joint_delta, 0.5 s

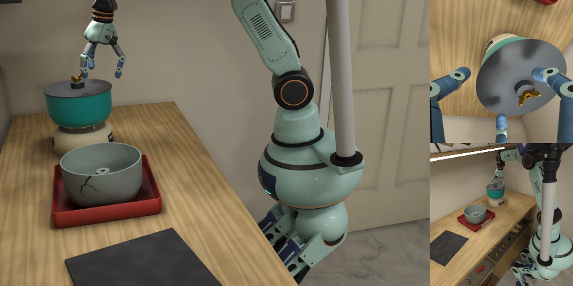R joints 19 15 76 3 69 -6, 523 -168 251, 17 -6 -98, 96 -22 18, 99, tips 0 -58 147, 50 29 147, -50 29 147. Torso joints 209. Base. Camera 568 1246 585, -26 -89 -38, -96 28 0

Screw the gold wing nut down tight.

R503351706505405591501t500500500i500500500m500500500 B500500500
